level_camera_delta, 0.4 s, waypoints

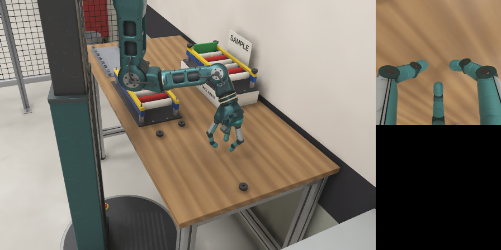R 173 699 906, -1 100 0, -69 -1 72, 44, tips 0 -30 153, 26 15 152, -26 15 153. Base. Camera 756, 4 57 82, 100 -7 0

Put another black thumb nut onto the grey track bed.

R553523346499553500499t500500500i500500500m500500500 B500500500
